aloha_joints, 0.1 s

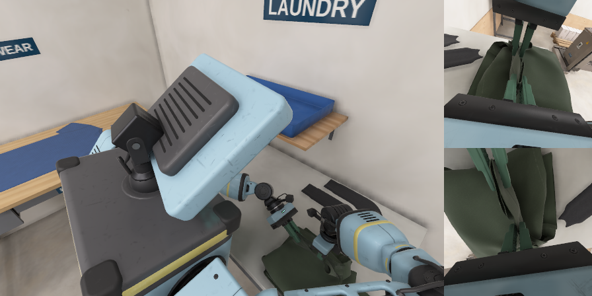R joints 108 40 -124 104 -90 61 -29, 436 -227 103, 0 0 -100, 100 0 0, 8. L joints 53 12 -65 81 88 -44 -51, 428 -137 98, -2 -88 -47, -100 1 1, 8. Torso joints 510. Base. Camera -39 -346 860, 46 66 -59, 79 -61 -6
[0.924, 0.212, -1.130, 1.420, 1.533, -0.775, -0.895, 0.08, 1.893, 0.703, -2.166, 1.810, -1.563, 1.064, -0.506, 0.07, 0.510, 0.000, 0.000, 0.000]

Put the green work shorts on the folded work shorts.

[0.924, 0.211, -1.130, 1.420, 1.533, -0.776, -0.894, 0.05, 1.877, 0.706, -2.171, 1.800, -1.575, 1.052, -0.511, 0.17, 0.510, 0.000, 0.000, 0.000]
